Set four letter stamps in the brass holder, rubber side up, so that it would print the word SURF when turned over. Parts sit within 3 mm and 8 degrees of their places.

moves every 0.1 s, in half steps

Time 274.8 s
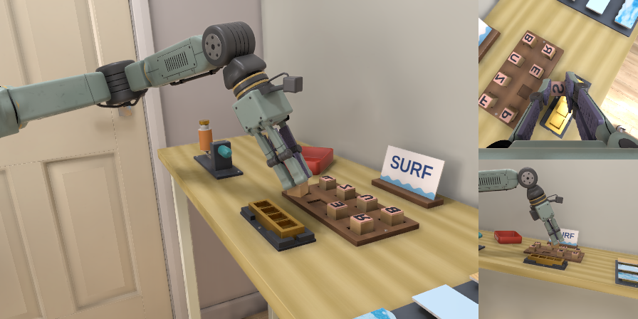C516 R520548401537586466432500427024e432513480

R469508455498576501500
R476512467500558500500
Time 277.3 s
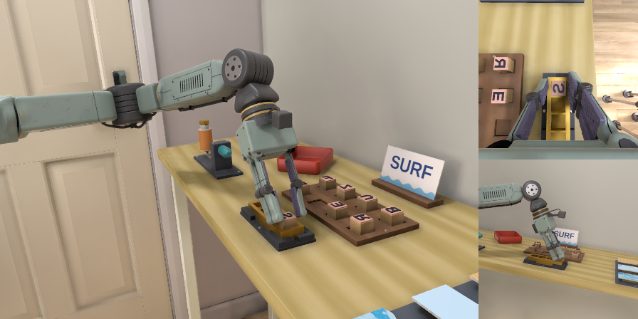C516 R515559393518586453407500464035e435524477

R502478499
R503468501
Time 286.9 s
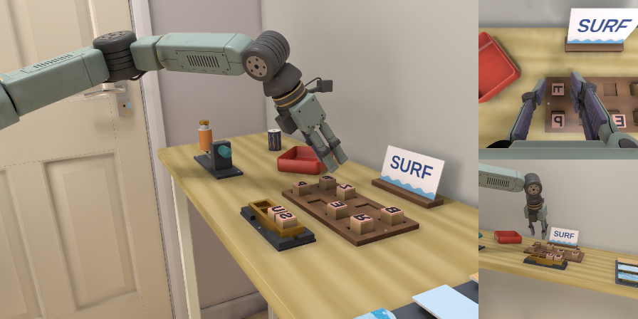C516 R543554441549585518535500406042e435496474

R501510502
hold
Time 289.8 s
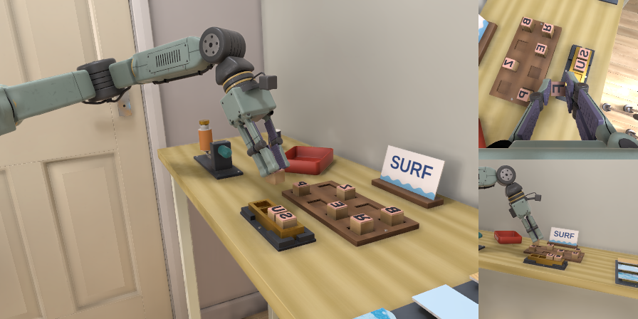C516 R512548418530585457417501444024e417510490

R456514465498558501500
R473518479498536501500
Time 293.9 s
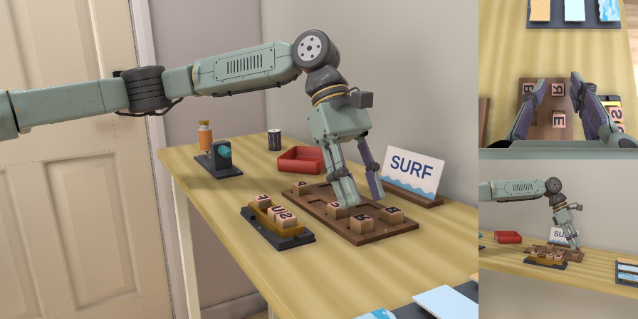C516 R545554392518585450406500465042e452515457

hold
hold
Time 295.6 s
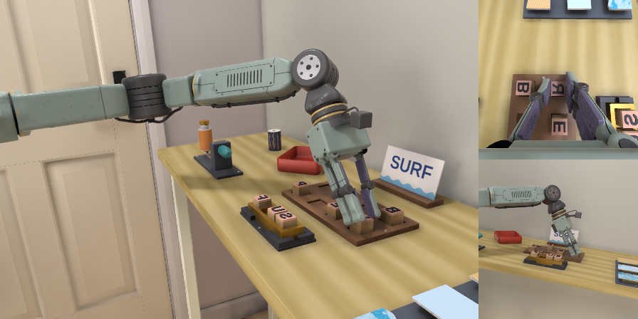C516 R545562392519585450407500464025e451518458

R500474500
R499458498502498499500
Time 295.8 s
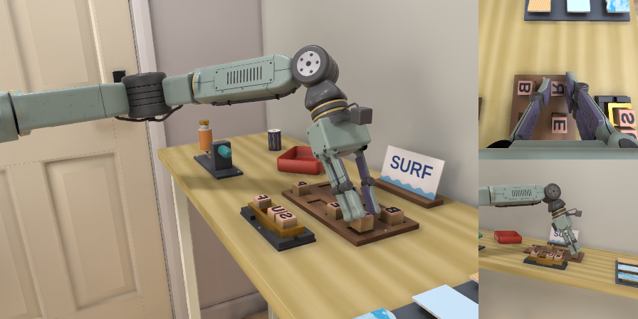C516 R545559392519585450407500464025e451517457

R496450500500492500500
R489448505500472500500
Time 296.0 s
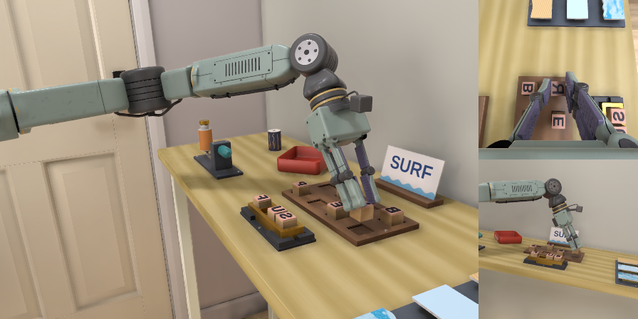C516 R545554392520585451408500462025e451514458

R483458510500452500500
R475472513500432500500
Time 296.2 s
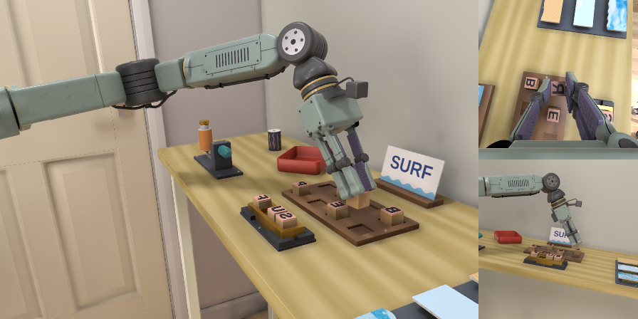C516 R543549393528585456415500447025e447510463

R469490514498422501500
R464498514498416501500e461434530
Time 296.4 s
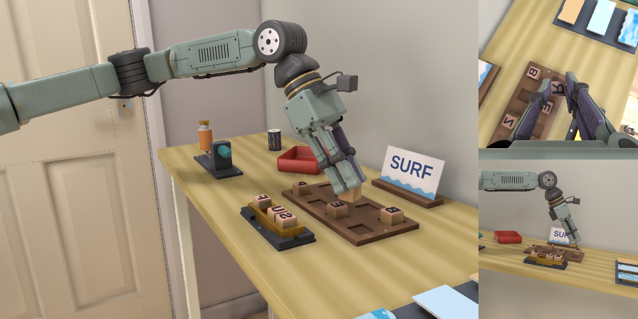C516 R540548394540585465433501426025e442503468

R463500514498412501500e475428507
R463500514499408503500e488426483
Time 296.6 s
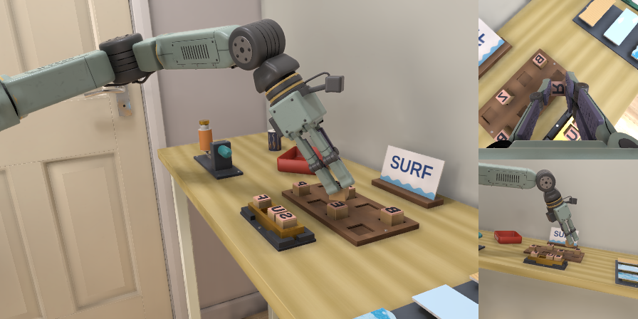C516 R536548396549585479460500408025e439496469

R463500516499404503500e509458470
R463500516501402502500e523478459
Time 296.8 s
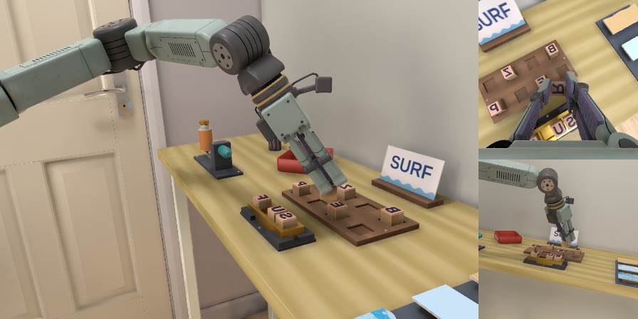C516 R532548397552585496493500400025e439490466

R463500516500400500500e537500451
R463500516500400500500e542504442
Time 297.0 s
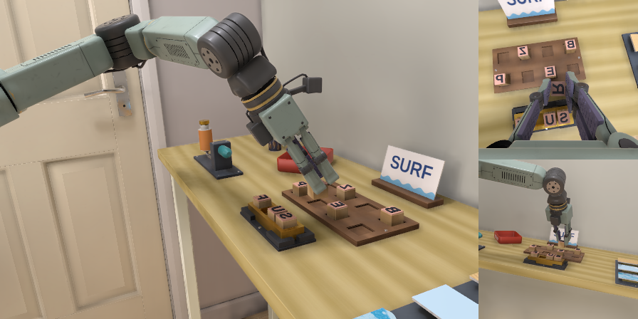C516 R528548399551585515529500404025e443490462

R462500517501400502500e541498434
R462500517501400502500e539496430
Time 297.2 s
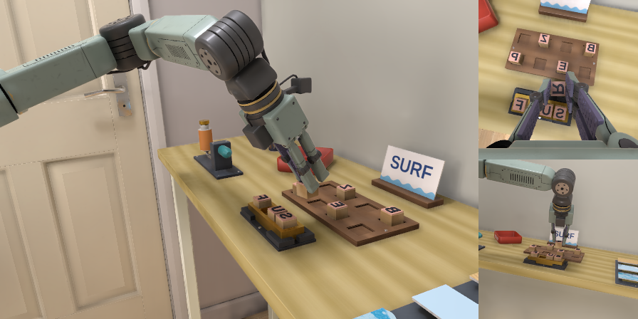C516 R524548401542585532561499421025e447490456

R461500515501402502500e533492431
R461502515501400502500e528496435
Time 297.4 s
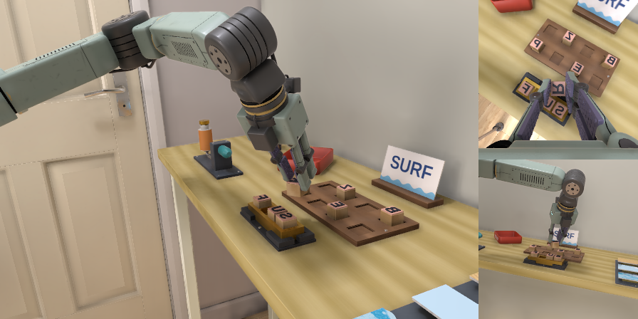C516 R520548403529585544585499447025e450489449

R461500515499402503500
R463502514499406503500e518500452
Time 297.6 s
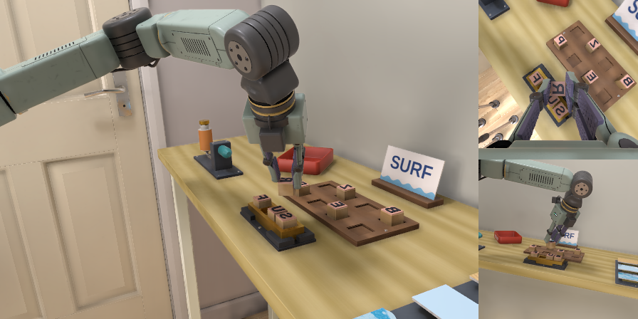C516 R516548405511585551598500479025e453489443

R464506514501410502500e511492460
R472508510500428500500e508494473
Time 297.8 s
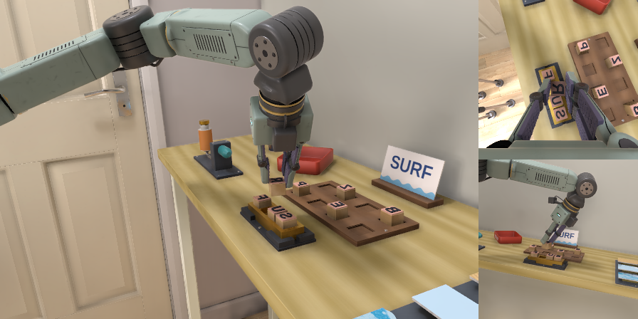C516 R512549406493585552599500512025e454489439

R481514506500452500500e502498486
R491514504500474500500e500494491
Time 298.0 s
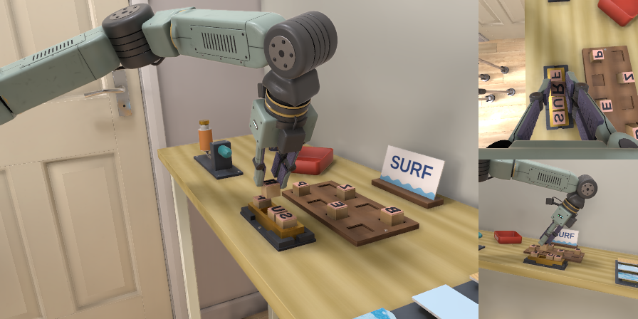C516 R510550407483585550595500531025e454488437

R498510501e499490492
R500504500e498492496
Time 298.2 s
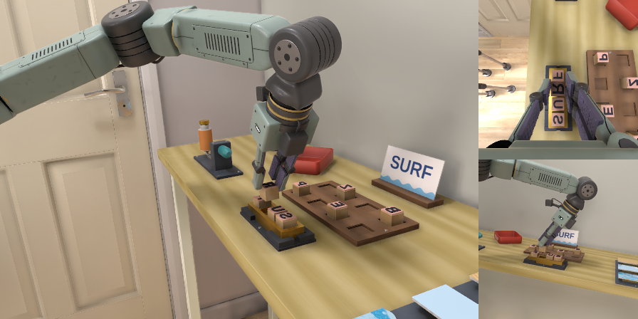C516 R510551407481585549594500535025e454487436

hold
hold
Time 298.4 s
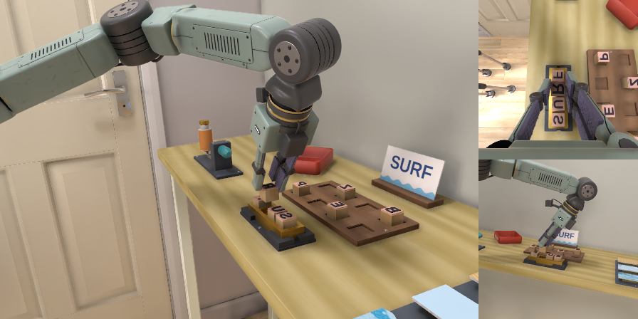C516 R510551407481585549594500535025e454487436

hold
R500510500
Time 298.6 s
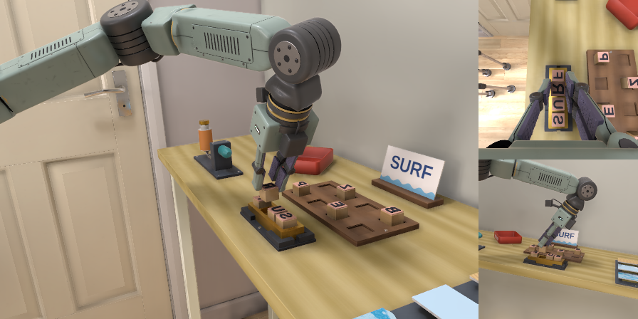C516 R510551407481585549594500535025e454487436

R500520500
R500526500
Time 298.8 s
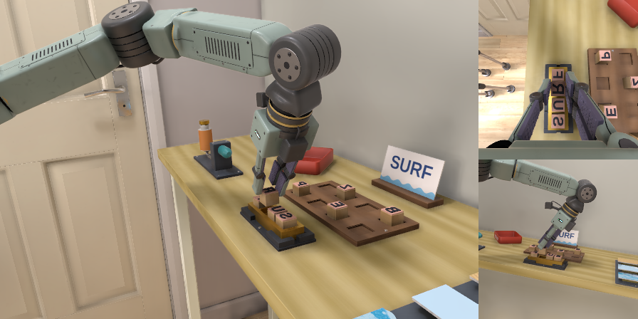C516 R510554407481585549594500535025e455488436

R500524500
R500522500
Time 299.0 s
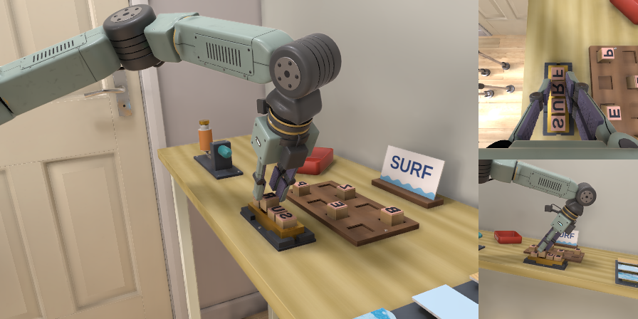C516 R510556407481585549594500535025e455489436

R500518500
R500516500
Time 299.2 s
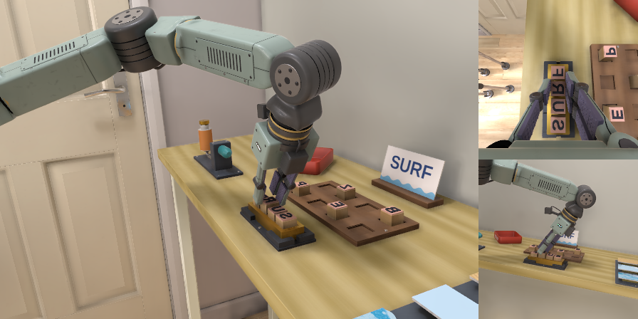C516 R510558407481585549594500535025e455490436

R500514500
hold
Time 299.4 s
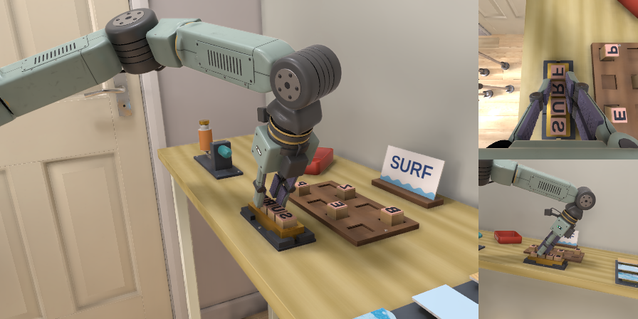C516 R510559407481585550594500535025e455491436

hold
R500504500499498498510
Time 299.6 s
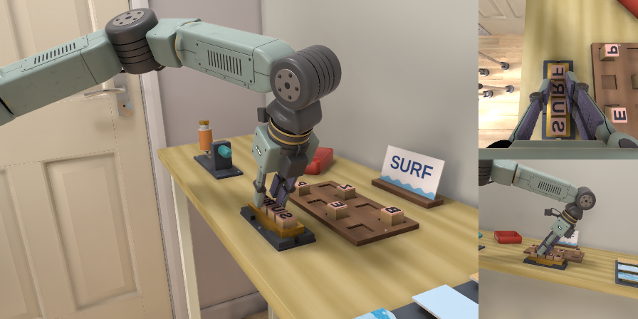C516 R510559407481585550594500535025e456491436

R500504500500498500509
hold
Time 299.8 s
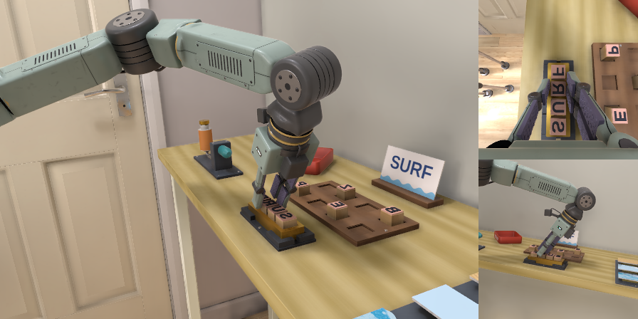C516 R510560407481585550593500536032e456491436

R500500500
R500498500499500498508
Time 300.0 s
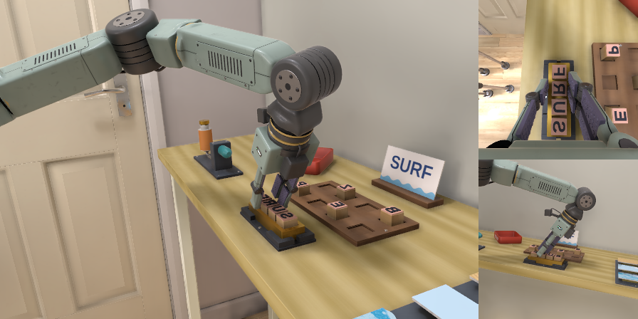C516 R510560407481585549593500536034e456491436

R500490500
R500476500500500500536
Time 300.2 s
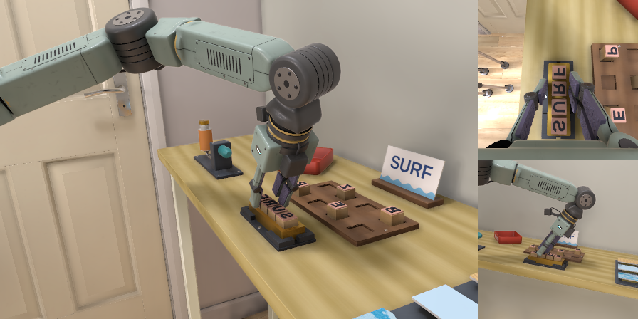C516 R510558407482585549593500536040e455490437

R499452498
R498434496
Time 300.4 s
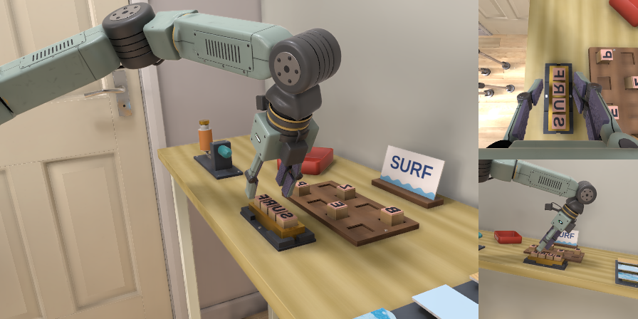C516 R510552407481585549593500536057e455488436

R497422488
R495420478
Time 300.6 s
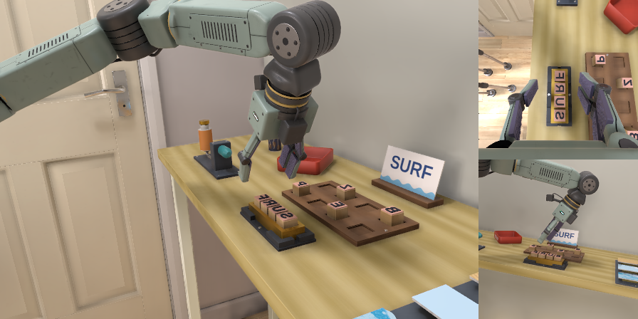C516 R509544405481585549593500536070e454485435

R491424471
R490436472
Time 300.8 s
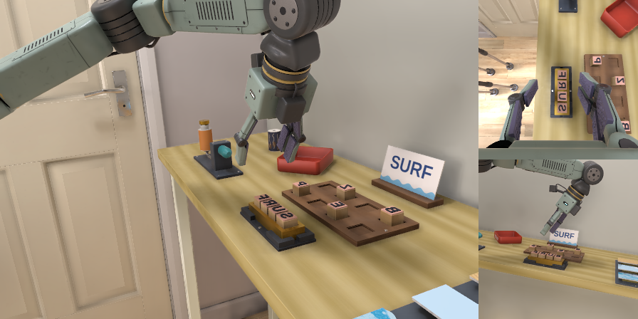C516 R508536402481585549593500536070e453481433

R493456479
R497480488
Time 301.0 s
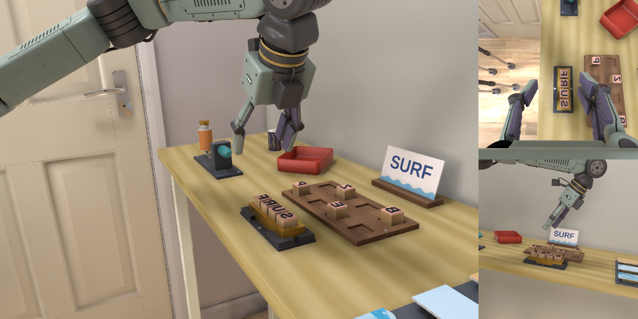C516 R508532400481585549593500536070e452479431

R500494496
R499498498
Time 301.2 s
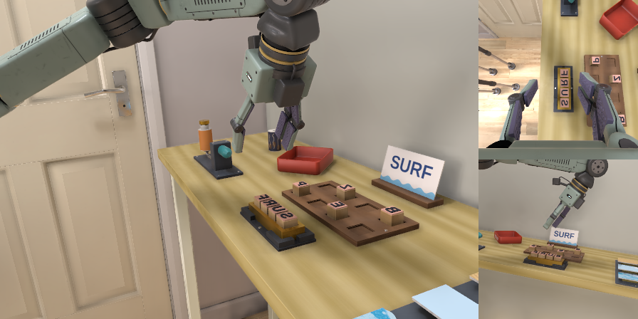C516 R508532400481585549593500536070e452479430

hold
R500500500
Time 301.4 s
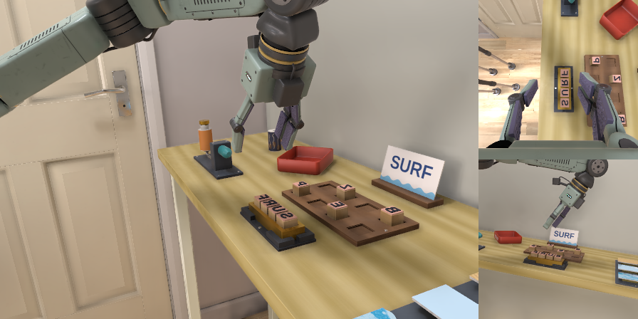C516 R507532400481585549593500536070e452479430

hold
hold
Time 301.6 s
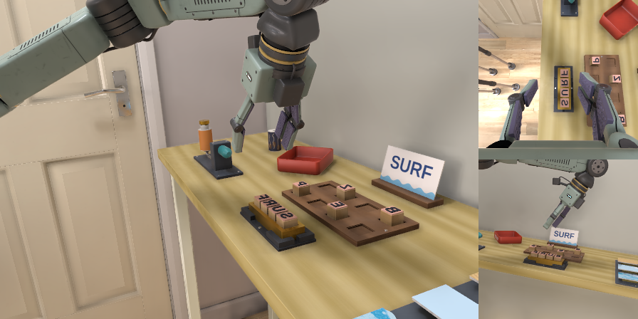C516 R508532400481585549593500536070e452479430

hold
hold
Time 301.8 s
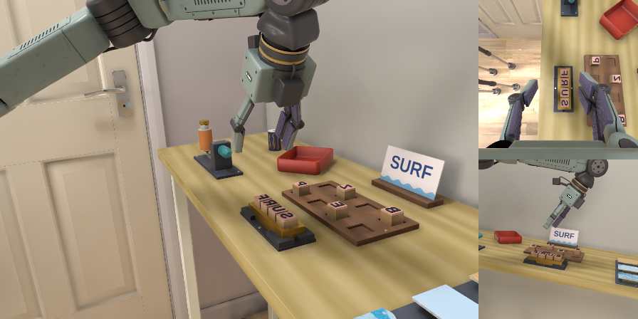C516 R508532400481585549593500536070e452479430

hold
hold
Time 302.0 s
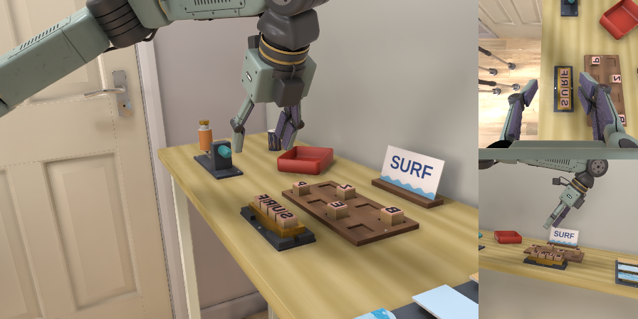C516 R508532400481585549593500536070e452479430

done
